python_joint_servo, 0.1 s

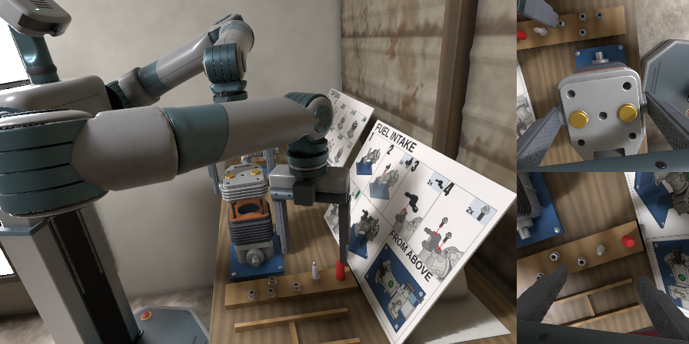R joints 98 32 -101 82 -82 84 -29, 700 -212 113, 0 1 -100, 98 -22 0, 98. L joints 111 5 -102 93 -70 79 8, 548 -83 195, 1 0 -100, -97 -25 0, 112. Torso joints 684. Base. Camera 730 -701 493, -21 89 -39, 98 18 -13
right.servo_j([1.712, 0.564, -1.769, 1.427, -1.436, 1.459, -0.504])
right.gripper.move(0.098)
left.servo_j([1.935, 0.093, -1.776, 1.627, -1.223, 1.385, 0.144])
left.gripper.move(0.112)
torso.move(0.684)
base.move(0.000, 0.000, 0.000)

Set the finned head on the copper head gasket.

right.servo_j([1.712, 0.564, -1.769, 1.429, -1.436, 1.459, -0.503])
left.servo_j([1.899, 0.091, -1.801, 1.644, -1.261, 1.353, 0.161])
left.gripper.move(0.102)
